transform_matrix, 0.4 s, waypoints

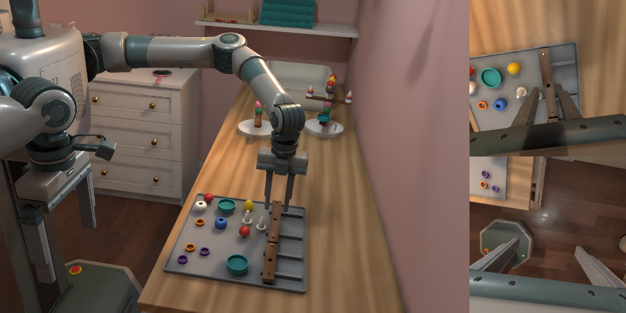R 343 -411 226, 0 0 -100, 0 -100 0, 128. L 692 16 74, 0 0 -100, 100 0 0, 40. Base. Camera 685 -894 698, -11 88 -47, 99 16 5
right matrix: 1.000 0.000 -0.002 0.343 0.000 -1.000 0.000 -0.411 -0.002 0.000 -1.000 0.226; gripper: 0.128
left matrix: -0.001 1.000 -0.005 0.692 1.000 0.001 0.002 0.016 0.002 -0.005 -1.000 0.074; gripper: 0.040
base: 0.000 0.000 0.000

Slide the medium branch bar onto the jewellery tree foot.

right matrix: 1.000 0.000 -0.002 0.343 0.000 -1.000 -0.001 -0.410 -0.002 0.001 -1.000 0.226
left matrix: 0.008 1.000 0.001 0.692 1.000 -0.008 0.000 0.015 0.000 0.001 -1.000 0.029
base: 0.000 0.000 -0.001
